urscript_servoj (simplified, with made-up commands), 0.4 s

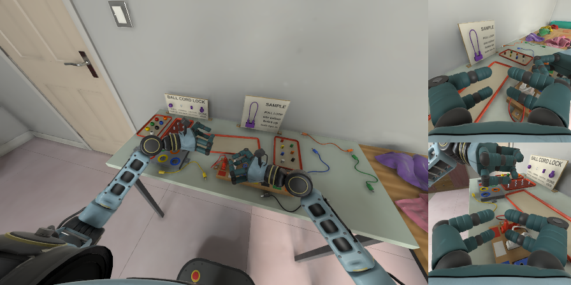R joints 15 30 -33 117 75 -44 52, 450 35 94, 31 92 -25, 95 -33 -1, 13, tips 19 -15 109, 19 15 109, -19 16 109, -19 -16 109. L joints 7 33 -8 117 82 -46 49, 524 111 141, 58 -80 -17, -81 -59 0, 21, tips 19 18 109, 19 -18 109, -19 -19 109, -19 19 109. Torso joints 590. Base. Camera 130 18 513, 69 16 -71, 22 -97 0
right: servoj([0.2592, 0.5154, -0.5767, 2.0445, 1.3139, -0.7685, 0.9046])
right: rq_move(225)
right: set_thumb([0.019, -0.015, 0.109])
right: set_index([0.019, 0.015, 0.109])
right: set_middle([-0.019, 0.016, 0.109])
right: set_ring([-0.019, -0.016, 0.109])
left: servoj([0.1215, 0.5807, -0.1450, 2.0478, 1.4360, -0.7997, 0.8627])
left: rq_move(208)
left: set_thumb([0.019, 0.018, 0.109])
left: set_index([0.019, -0.018, 0.109])
left: set_middle([-0.019, -0.019, 0.109])
left: set_ring([-0.019, 0.019, 0.109])
set_torso([0.590])
set_base([0.000, 0.000, 0.0000])

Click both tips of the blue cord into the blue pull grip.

right: servoj([0.4366, 0.5893, -0.5242, 2.0717, 1.2262, -1.0448, 1.3152])
right: rq_move(227)
right: set_thumb([0.019, -0.014, 0.109])
right: set_index([0.019, 0.014, 0.109])
right: set_middle([-0.019, 0.015, 0.109])
right: set_ring([-0.019, -0.015, 0.109])
left: servoj([0.1214, 0.5810, -0.1450, 2.0482, 1.4347, -0.7997, 0.8639])
left: set_thumb([0.019, 0.019, 0.109])
